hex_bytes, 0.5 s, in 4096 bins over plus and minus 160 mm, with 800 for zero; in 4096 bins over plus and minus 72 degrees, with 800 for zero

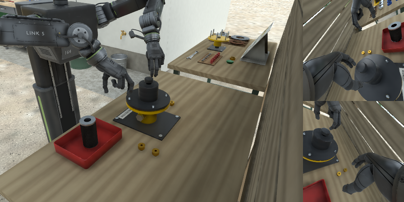R -99 334 620, 0 100 1, 100 0 -1, 60, tips 12 3 104, 20 76 105, 5 76 105, -9 34 55, -18 33 50. L 15 343 814, 2 100 1, -25 0 97, 47, tips 12 -10 104, 20 -69 105, 6 -70 105, -9 -34 53, -18 -34 48. Base. Camera 572, 2 51 86, 100 -4 0

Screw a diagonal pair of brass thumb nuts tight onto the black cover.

80C8087FE80080080041280080080080080080080080080080080080080080080048AB717C88008008006D080080080080080080080180F7FB8018038158057FE80E800800800
